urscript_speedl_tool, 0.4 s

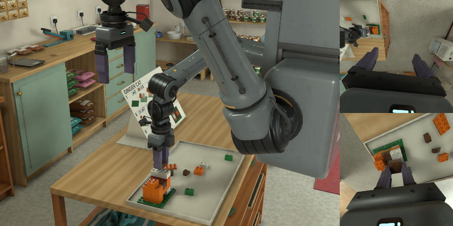R -27 697 1226, 0 100 0, 53 0 85, 30. L -136 298 991, 0 100 0, -53 0 -85, 94. Base. Camera 831, 0 38 92, 100 0 0

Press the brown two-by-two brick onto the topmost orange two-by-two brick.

speedl(in_tool([-0.014, -0.120, 0.015, 0.00, 0.01, -0.30]), a=5) # right
rq_move(254) # right
speedl(in_tool([0.000, 0.000, 0.000, 0.00, 0.00, 0.00]), a=5) # left
rq_move(0) # left
set_base([0.000, 0.000, 0.000])
